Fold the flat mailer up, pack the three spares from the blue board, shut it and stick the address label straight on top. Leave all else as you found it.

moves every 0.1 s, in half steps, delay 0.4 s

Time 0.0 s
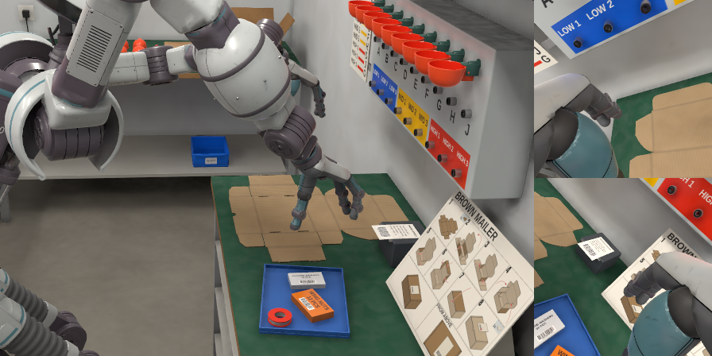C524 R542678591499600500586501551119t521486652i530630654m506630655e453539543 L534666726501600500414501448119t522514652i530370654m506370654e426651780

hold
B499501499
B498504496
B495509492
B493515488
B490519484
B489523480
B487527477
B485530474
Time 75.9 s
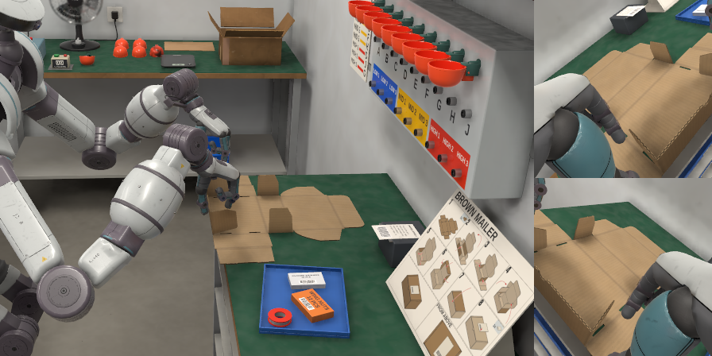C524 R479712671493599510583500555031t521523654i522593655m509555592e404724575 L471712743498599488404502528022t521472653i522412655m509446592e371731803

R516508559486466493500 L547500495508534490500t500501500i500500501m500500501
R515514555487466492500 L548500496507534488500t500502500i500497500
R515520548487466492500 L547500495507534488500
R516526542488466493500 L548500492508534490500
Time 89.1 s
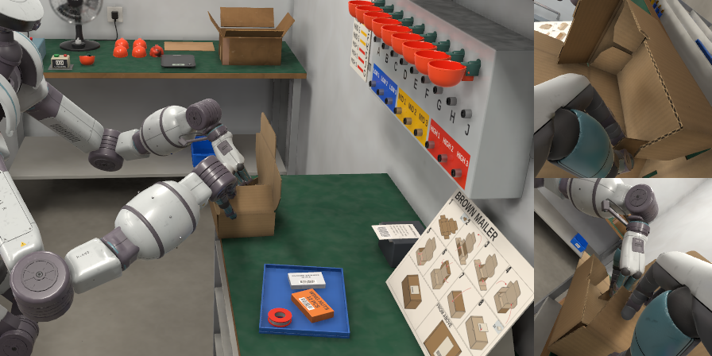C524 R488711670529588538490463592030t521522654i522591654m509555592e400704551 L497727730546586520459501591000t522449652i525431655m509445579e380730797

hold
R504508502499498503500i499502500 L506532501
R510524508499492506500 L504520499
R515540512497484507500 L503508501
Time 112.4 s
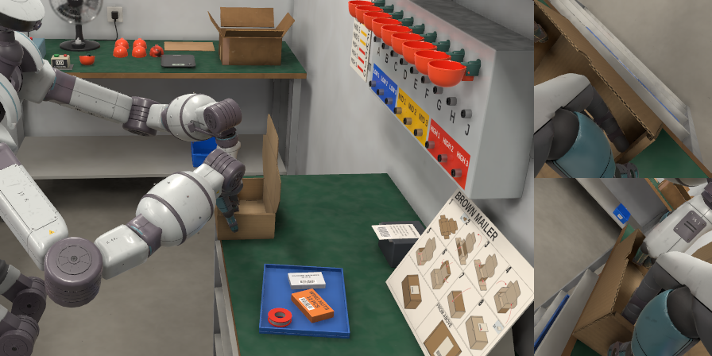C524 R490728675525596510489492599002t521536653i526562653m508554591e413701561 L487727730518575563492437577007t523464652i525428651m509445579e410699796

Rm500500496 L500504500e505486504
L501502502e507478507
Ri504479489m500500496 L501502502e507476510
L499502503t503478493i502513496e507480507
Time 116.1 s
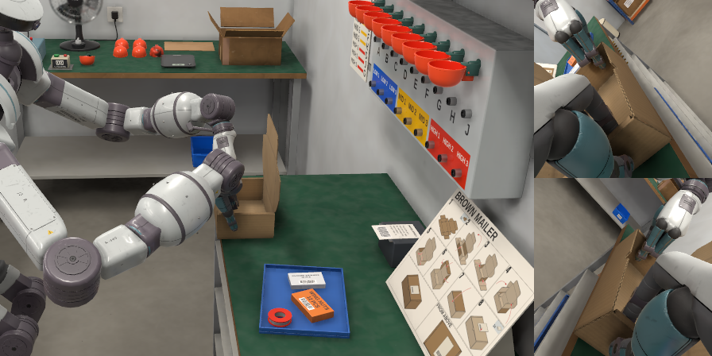C524 R489727675525596510489492599000t521539653i526562653m508556579e413701561 L486729732527596499489504599000t520453651i525430653m509444577e383712815

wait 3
R506504501 L503526501
R507504500 L504508499
R516502502500498500500 L512504499
R526500502 L520506501501498502500
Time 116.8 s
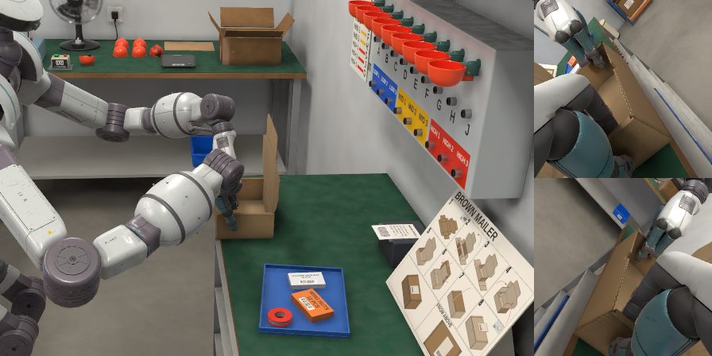C524 R489727675525596510489492599000t521539653i526562653m508556579e412701561 L486729732527596498489505599000t520453651i525430653m509444577e383712815

R534500504500496500500 L528506503
R538502506500496500500 L534506504500498500500
R541502506500496500500 L538506503500496500500
R539502505500496500500 L537506504
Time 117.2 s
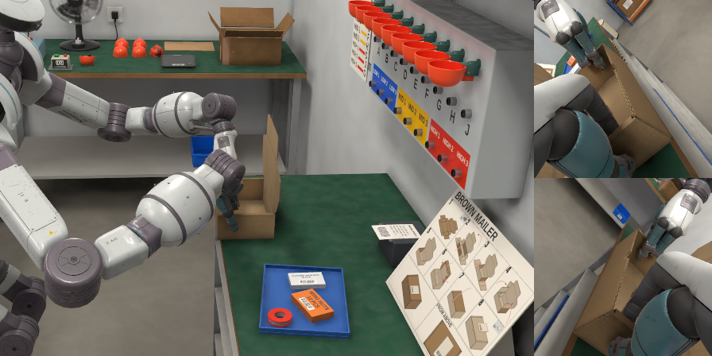C524 R490728675525596510489492599000t522539653i526562653m508556579e413701561 L487729732526597499489504599000t521454651i525430653m509445578e384712814

R535500505e520492518 L531506503500498500500
R528502505500498500500 L526506502
R517500503 L517506500499498498500
hold
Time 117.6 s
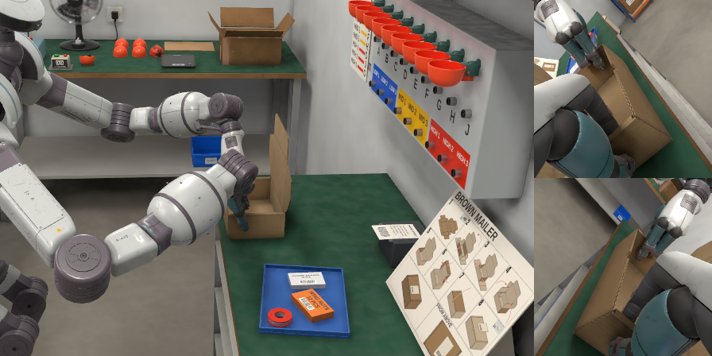C524 R498728676524596511487492599000t522539653i526562653m508556579e417701566 L493729733525597499487504599000t521454652i525430653m509445578e388711812

hold
R500502500
Rt503521494i502483492 Lt502483494i503516494
Rt501507499i501494498 Lt501494498i501505498
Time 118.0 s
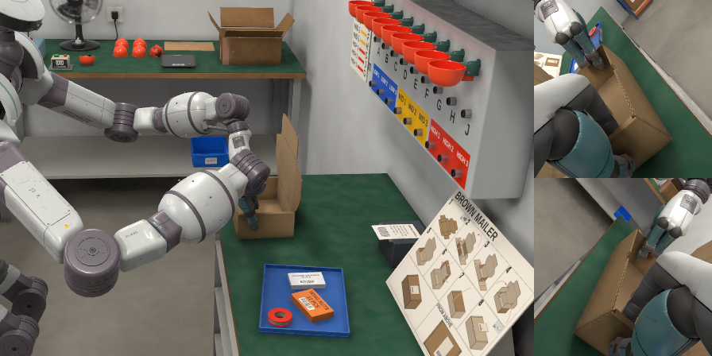C524 R504728677524596512485492599000t522539653i526562653m508556579e420700570 L498729734525597500485504599000t521454652i525430653m509445578e390710810

Rt499500500i497500500 Lt500501500i500499500
Rt497500500i493501500
Rt499500499i498501499 L502506499t500501500
Rt499500499i499501499 Li500499500
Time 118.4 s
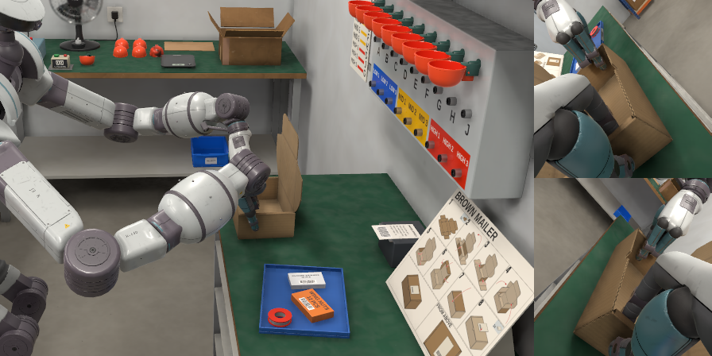C524 R504727677524596512485492599000t524538653i533562653m508556579e420700570 L498729734526597499485505599000t521454652i525430653m509445578e390710810

Rt499498499i499503499 Lt500502500i499497500
Rt499494500i498511501m500499504 Lt501509500i499491500m500502504
Rt500491500i497518501m500498506 Lt501515501i498487501m500501506
Rt500490501i497519502m500499509 Lt501515501i498485501m499501513
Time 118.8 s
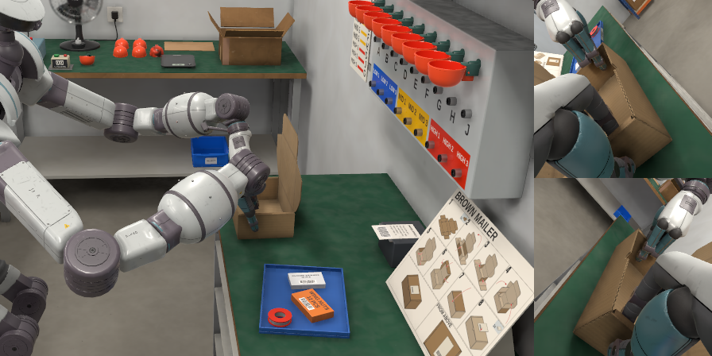C524 R503728677524596512485492599003t522536653i527564653m508556579e420700569 L498729733526597499485505599000t521456652i525428653m509444578e390710810

Rt500491501i497516501m500500506 Lt500511501i498489501m499500513
Rt500494500m500500503 L502508499501500502500m499499511
Rt500498500i499505500m500500503 L502512499m500499510
Lm500498511
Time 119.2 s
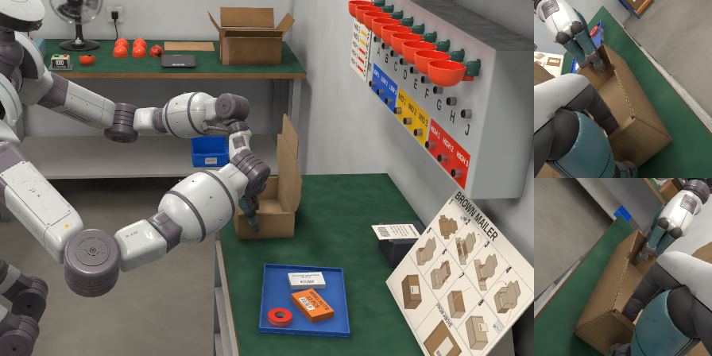C524 R504728677524596512485492599017t521529653i524578654m508554584e420700570 L498729733526597499485505599015t522467652i523417654m509446581e390710810

Rt500502500m500500503 Lm500497512
Rm500500503 Lm500496512
Rm500501502 Lm499495511
Lm499495511
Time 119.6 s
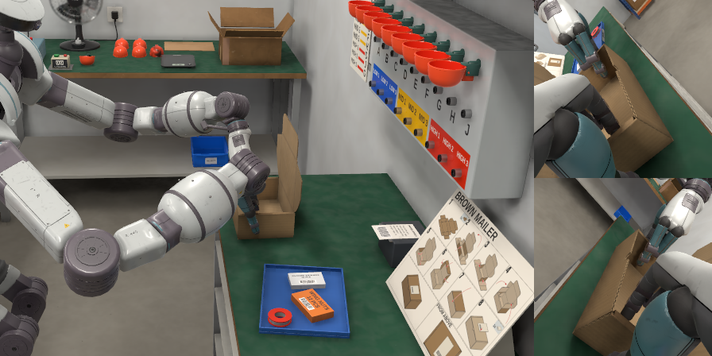C524 R503728677524596512485492599029t521523653i522590655m508554589e420700570 L498728734526596499485505599026t521475653i522409655m508447588e390710810

Lm499495510
hold
Lm500495509
R503504501497500499500 L502518499
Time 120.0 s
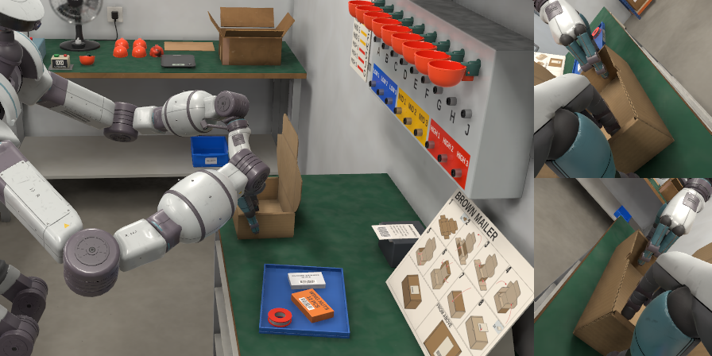C524 R503728677524596512485492599028t521524653i522591655m509555592e420700570 L498727734527596499485505599027t521475653i522409655m508446593e390710810

R503504501494500499500 L502516503m500496508
R503500501493500500500 L502512506504500502500
R503496501493500500500 L502504506
R503486501 L503494505m499497506
R501472502 L504478502
R501452502 L503456498
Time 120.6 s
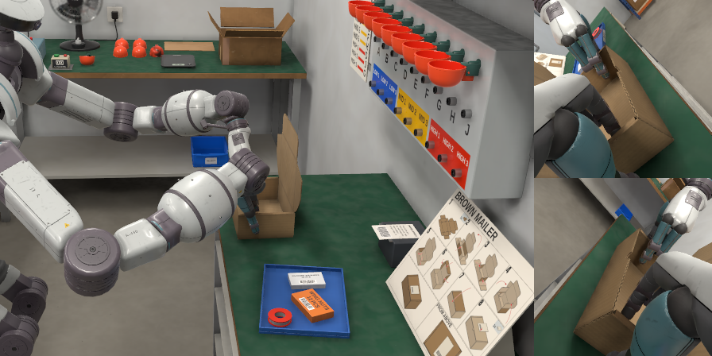C524 R503728677525596510485494599028t521524653i522591655m509555592e421700570 L498727734527596499485505599028t521475653i522409655m509445595e390710811

R500438500 L501438497m500502497e521468505
R499430498 L499428498m500503495
R500432500 L498430501m500502495
R500456500 L500456500m500501497
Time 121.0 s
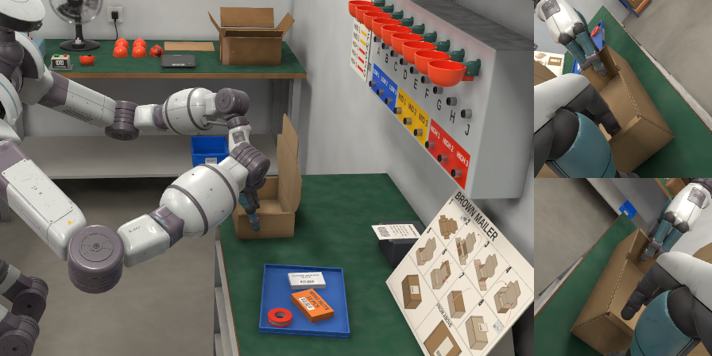C524 R504723677525597507485497599028t521524653i522591655m509555592e423697570 L498724736526597501485503599030t521475653i522409655m508442601e392707811

Lm500501497
hold
Lm500501498
L500500500
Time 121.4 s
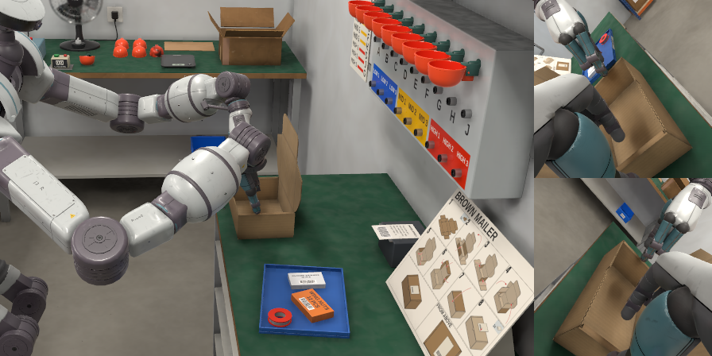C524 R504709677525596507485497599028t521524653i522591655m509555592e426691571 L498709735526597501485503599028t521475653i522409655m508444596e396701812

Rt500496501i500506501m500500505 Lm500501499
Rt500485502i502518502m499505525
Rt500472501i505528501m497530551
Rt500469498i506530497m497558552
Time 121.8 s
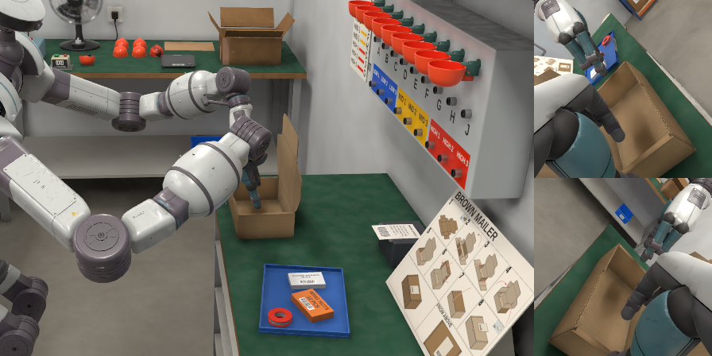C524 R504709676525597507485497599028t521524653i522591655m509555592e426691571 L498709735526597501485503599028t521475653i522409655m508445594e396701812

Rt500477496i506520496m499568533
hold
Rm500522501
Ri501501500m500507500
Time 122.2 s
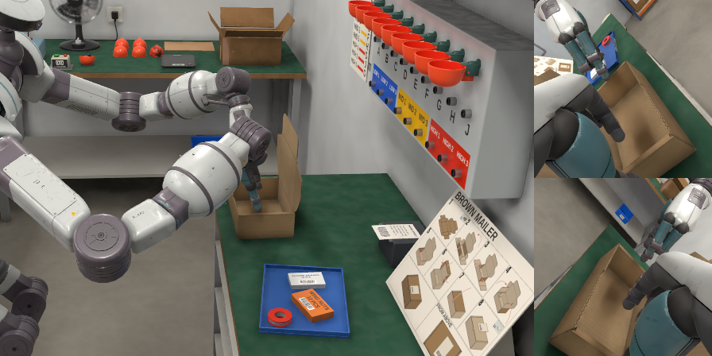C524 R504709676525597507485497599069t521503655i525615657m506569634e426691571 L498709735526597501485503599027t521475653i522409655m508446593e396701812

hold
hold
R515504466502514503500t500509502i500493502m500498500 L467486515501490504500
R532508430503530505500t500512502i500489502m500494500 L435472529500478507500
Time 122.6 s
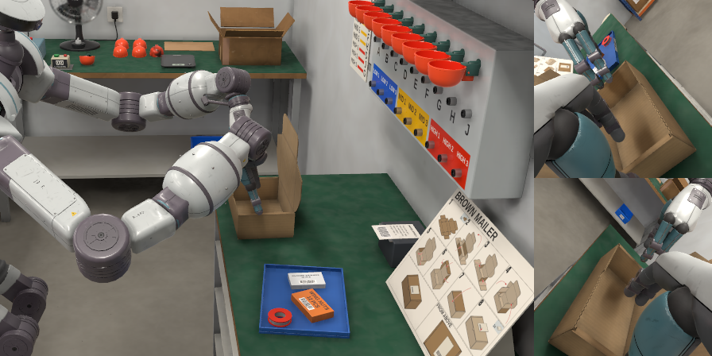C524 R504709676525597507485497599119t521487651i530630653m506630655e426691571 L498709735526597501485503599027t521475653i522409655m508446593e396701812

R538508409503536508500t500514502i500487501m500491500e465490449 L419462538500472507500
R536508411503536508500t500512501i500489500m500490500e469488454 L420462535500472507500
R539510411503538508500t500510500i500491500m500490500e469490458 L429470534500474507500
R540516413503538508500t500503500i500497500m500489500e470494462 L441476530500478507500
R540516413503536508500t500503500i500496500m500495500e472492466 L454480524500482507500
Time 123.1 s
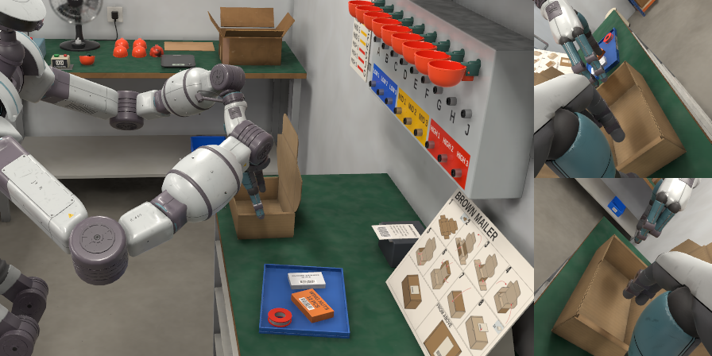C524 R508710667523597505499495600108t521496653i530621655m506626655e422691565 L489705739522597503475503597027t521475653i522409655m508446593e388700820

R541514410502536506500t500502500m500495500 L463484517502486506500
R539514411502538506500t501500500i500501500m500500499 L472488512501490504500
R538516414504538507500t500505500i500498500m500498500 L480492509499492503500
R538518414502536506500t500501500i500499500m500498500 L489494505
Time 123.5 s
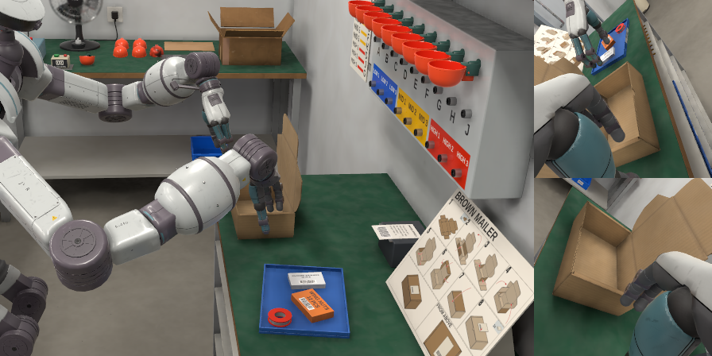C524 R516712649517598502526494596086t521505654i530611655m506613655e416689557 L475699746518598507458501591027t521475653i522409655m508446593e379697829

R540516413502536506500t500502500m500498500
R540516413502536506500t500507500i500495500m500496500
R539516411503538508500t500499500i500501500m500499500e490488485
R537516412502538506500i500501499e493486486
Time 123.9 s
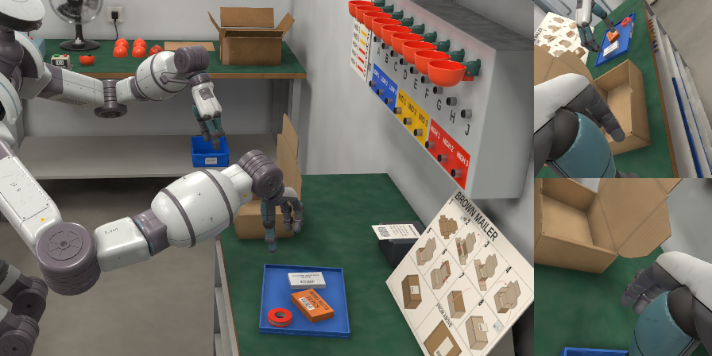C524 R524716630512599500551493586081t521509654i530609655m506611654e412688552 L469697748515599508451500587027t521475653i522409655m508446593e375696831

R537514415502536506500
R533514424502532506500
R530512434501528504500
R523510448499522503500
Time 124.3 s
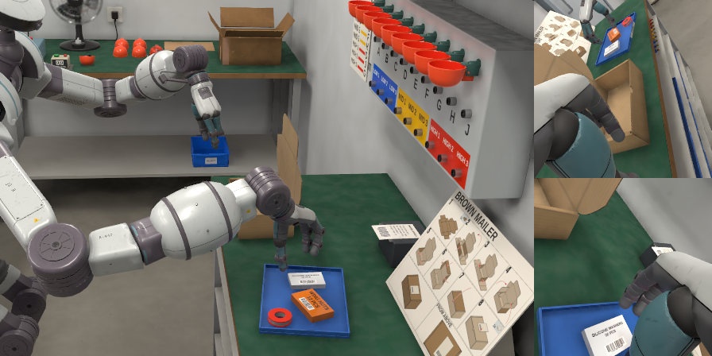C524 R531719614507600500570495571074t522512654i530606655m506608654e410686550 L469697748515599508451500587027t521475653i522409655m508446593e375696831

R518508462499516503500
R510504479
hold
hold
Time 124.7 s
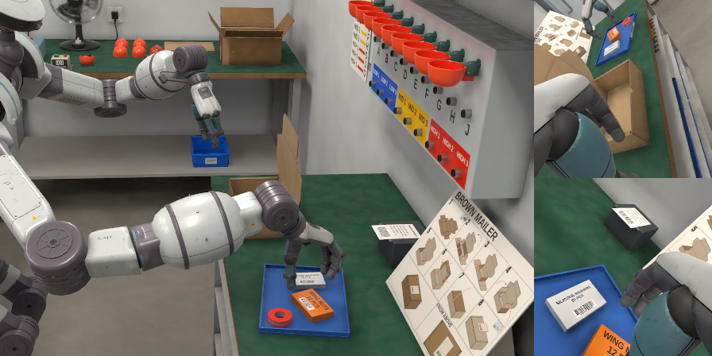C524 R538721597502600501585498553080t521508654i530608654m506608654e410685549 L469696748515599508451500587027t521475653i522409655m508446593e376696831

hold
R497528502500502500500i500498500m500499500
R494552506500504500500t500501500i500497501
R494558506500504500500t500505500i500495501m500498500
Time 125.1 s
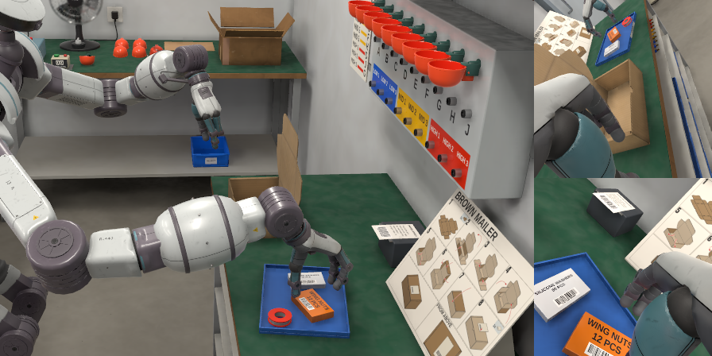C524 R541722592501600501589499546080t521508654i530608654m506608654e411684549 L469697748515599508451500587027t521475653i522409655m508446593e376696831

R499542503t500498499i500500501m499500500
R498532501t500499500i500501500m499500500
R498524501t500498500m500501500
R500514500m501500500
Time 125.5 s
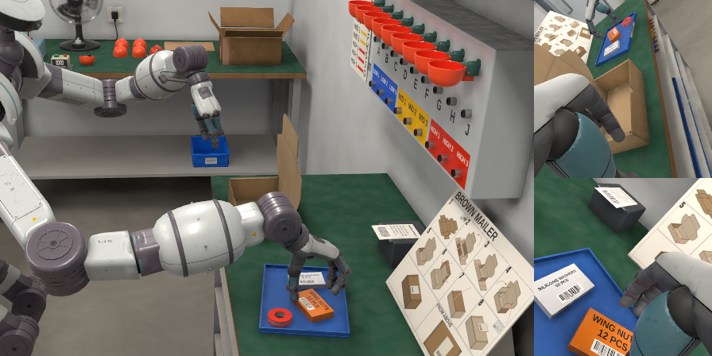C524 R540728593501600501589499545079t521508654i530607654m506608654e410687549 L469696748515599508451500587027t521475653i522409655m508446593e376696831

hold
hold
R499506498t501502500i500499500m500498500
R499502498t501505500i500496500m500495500
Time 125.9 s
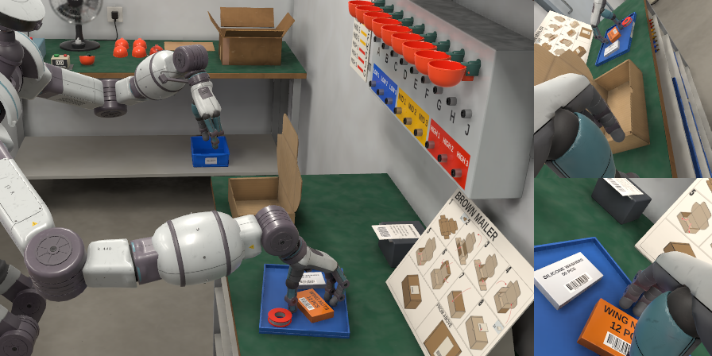C524 R540734593501600501590499544078t521508653i530606655m505607654e409689550 L469696748515599508451500587027t521475653i522409655m508446593e376696831

R499500498
Ri500495500m500495500
Rt500505500i500495500m500495500
Ri500495500m500495500
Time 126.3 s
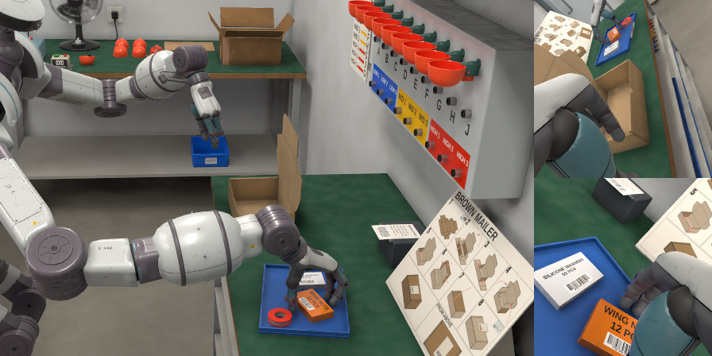C524 R540734593500600500590500544077t521509653i530606655m506607654e409689550 L469697748515599508451500587027t521475653i522409655m508446593e376696831

Rt500505500i500495500m500495500
Ri500495500m500495500
Rt500505500i500495500m500495500
Rt500505500i500495500m500495500
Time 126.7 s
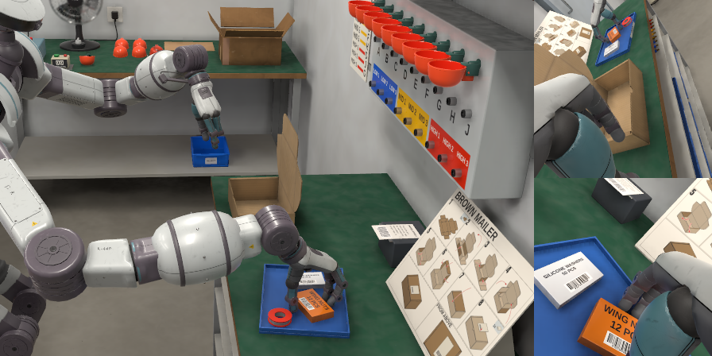C524 R540734593501600500590499544067t521513653i530600655m506600654e409689550 L469696748515599508451500587027t521475653i522409655m508446593e376696831

Rt500505500i500494500m500495500
Rt500501500i500494500m500499500
Rt500506499i500497499
Rt501512499i500495499m500498499
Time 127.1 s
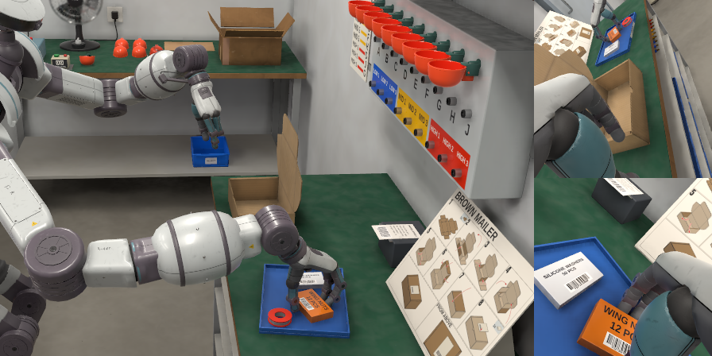C524 R540734593501600500590499544058t521516653i530594655m506594654e409689550 L469696748515599508451500587027t521475653i522409655m508446593e376696831

Rt501517498i500492498m500496499
hold
R502498499t501516498i500490498m500494499
R502490499e499490496
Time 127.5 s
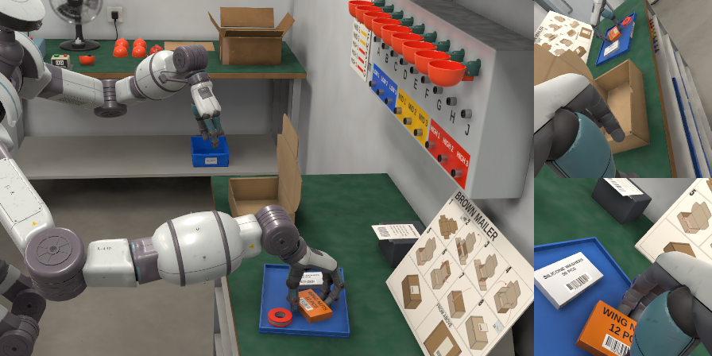C524 R540734593501600500590499544055t521516653i530591655m506592654e409689550 L469696748515599508451500587027t521475653i522409655m508446593e376696831

R499466503
R497430507500498500500
R489420529501490497500
R476442564499480496500
R467468590497472495500
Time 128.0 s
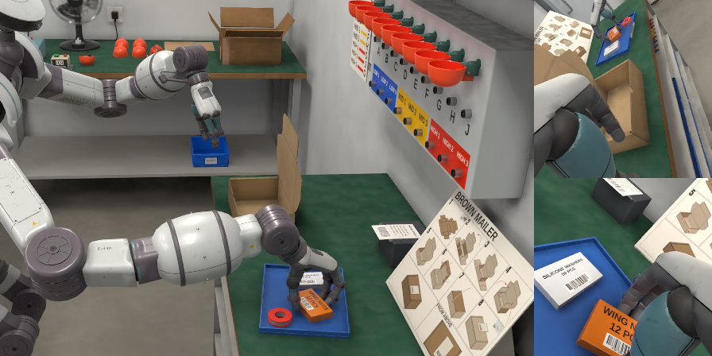C524 R540733593501600500590499544053t521518653i530591654m506591654e409687549 L469697748515599508451500587027t521475653i522409655m508446593e376696831

R462474598497468495500
R462474598497466495500e510500508
R462476601498466497500e515498512 L500500500
R462476601498468497500
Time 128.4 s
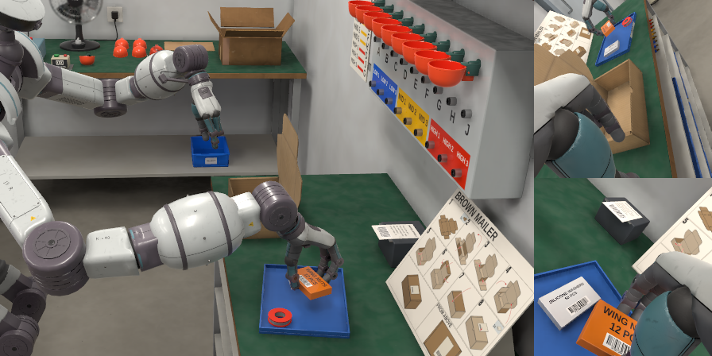C524 R536720602503600500585497553052t521518653i530591654m506591654e410685549 L469696748515599508451500587027t521475653i522409655m508446593e375696831

R462476601499468496500
R463476599499468496500
R463476599499466496500
R464478601497466495500
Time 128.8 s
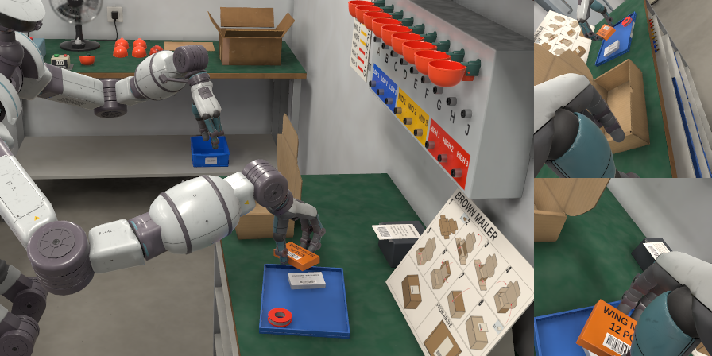C524 R529715620507600498572496570052t521518653i530591654m506591654e411685550 L469697748515599508451500587027t521475653i522409655m508446593e376696831

R466480600497468495500
R467480602497468495500e535500541
R468482603499466496500e537500545
R471486604499466496500
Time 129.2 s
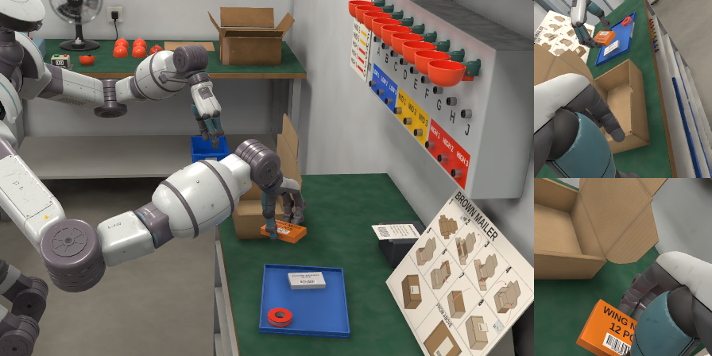C524 R521710641511599499553495584052t521518653i530591654m506591654e416687555 L469697748515599508451500587027t521475653i522409655m508446593e376696831

R474492604497466495500
R477496605497466495500
R479500606498466494500
R483504603498466494500
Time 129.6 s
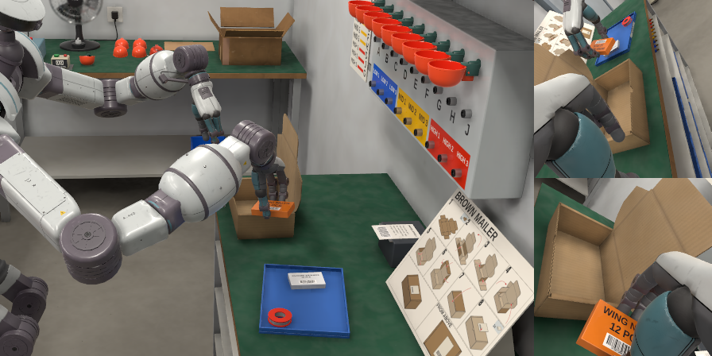C524 R513705665516599500528495596052t521518653i530591654m506591654e425688567 L469697748515599508451500587027t521475653i522409655m508446593e376696831

R486508597498470494500
R491506583498474494500e529498560
R493506568499478496500e524494549
R496502544499486496500e516496535
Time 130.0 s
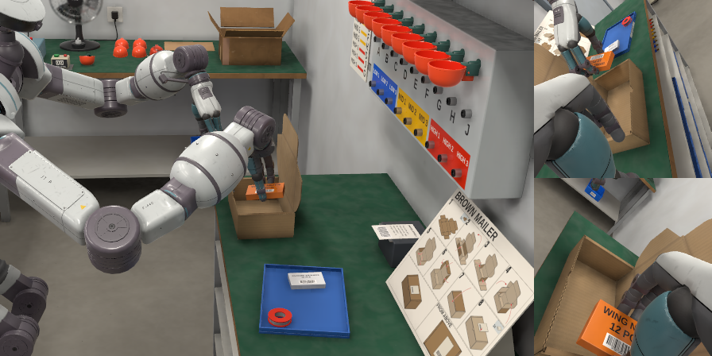C524 R509705687520598503504497600052t521518653i530591654m506591654e434690582 L469697748515599508451500587027t521475653i522409655m508446593e376696831

R498504518499494498500
hold
R502498499
hold
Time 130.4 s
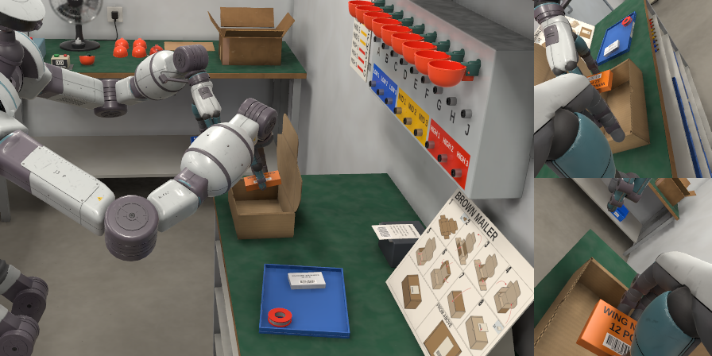C524 R507706704523597505485498599052t521518653i530591654m506591654e439689592 L469697749515599508451500587027t521475653i522409655m508446593e376696831

hold
R501536502499500506500
R501574502498500511500
R502594503498500518500
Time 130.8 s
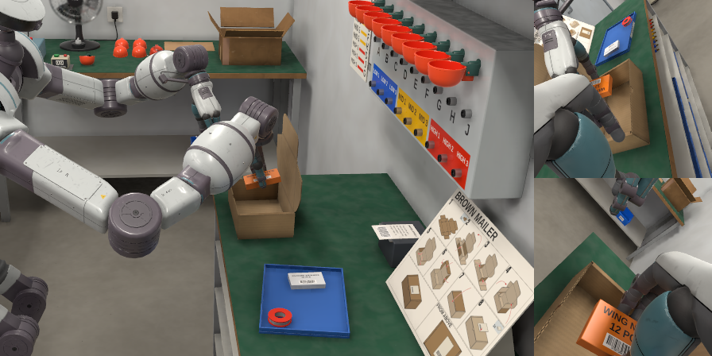C524 R507706705524597505484499599052t521518653i530591654m506591654e439689593 L469697748515599508451500587027t521475653i522409655m508446593e376696831

R506588501497500521500
R504574502496500519500
R501560502497500517500
R501544502498500511500
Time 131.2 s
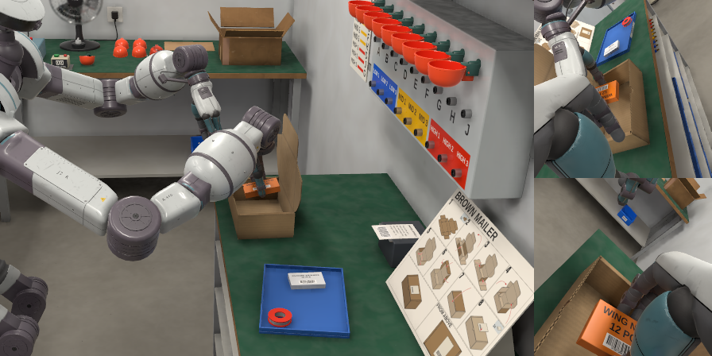C524 R507718705516599504484499599052t521518653i530591654m506591654e438694596 L469697748515599508451500587027t521475653i522409655m508446593e376696831

R503534501498500508500
R502526499499500506500
R500520500499500506500e503498505
R500512500
